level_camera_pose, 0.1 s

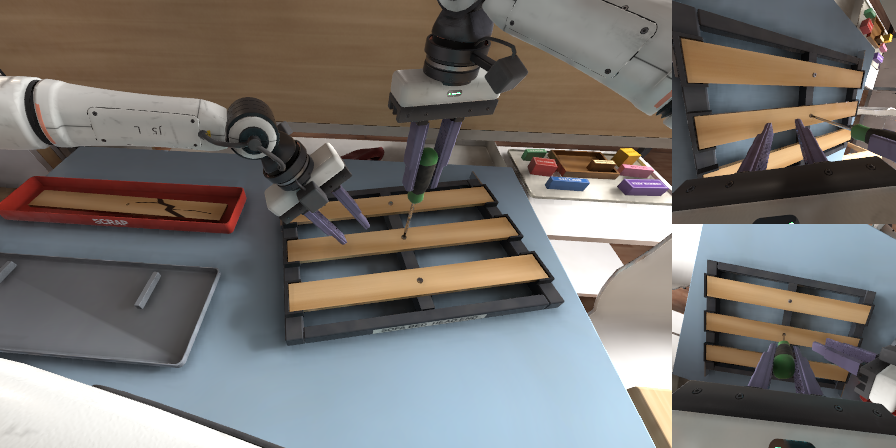R 138 308 370, 0 100 -1, -99 0 -17, 29. L 29 415 356, 52 85 8, 80 -52 29, 41. Base. Head 16 48. Camera 498, 0 75 66, 100 0 0
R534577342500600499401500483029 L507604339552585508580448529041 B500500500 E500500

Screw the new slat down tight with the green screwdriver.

R534578342500600499400500502000
